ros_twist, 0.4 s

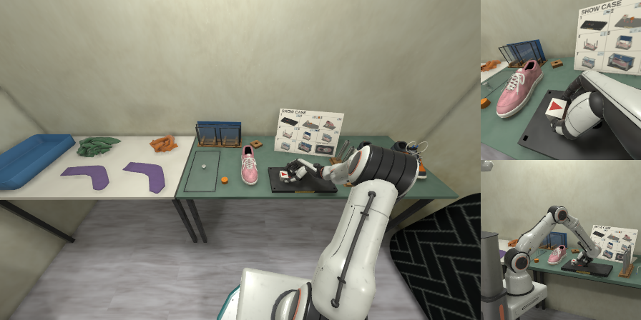R 695 8 45, -10 70 -70, 99 16 1, 28, tips 20 33 176, 21 100 178, 9 64 89, -15 61 79, -31 59 72. Base. Camera 24 169 763, 72 12 -68, 16 -99 0

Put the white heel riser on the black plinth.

twist: {linear: {x: -0.001, y: 0.000, z: -0.002}, angular: {x: 0.00, y: 0.00, z: 0.00}}
gripper: {position: 0.030}
thumb: {thumb_x: 0.000, thumb_y: -0.042, thumb_z: 0.008}
index: {index_x: -0.005, index_y: 0.041, index_z: 0.007}
middle: {middle_x: 0.000, middle_y: 0.000, middle_z: 0.000}
ring: {ring_x: 0.000, ring_y: 0.000, ring_z: 0.000}
little: {little_x: 0.000, little_y: 0.000, little_z: 0.000}
cmd_vel: {linear: {x: 0.000, y: 0.000}, angular: {z: 0.000}}
